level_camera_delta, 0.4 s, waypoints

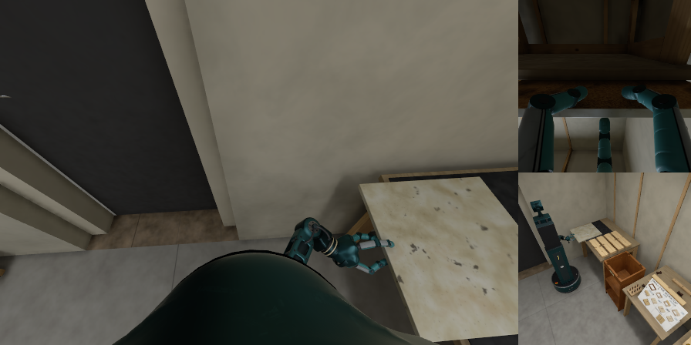R 386 693 200, 100 0 7, -6 -50 86, 61, tips 0 -39 153, 33 19 152, -33 19 153. Base. Camera 696, 0 82 58, 100 0 0

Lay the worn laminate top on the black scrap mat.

R472494500499500509499t500500500i500501500m501500500 B500500500
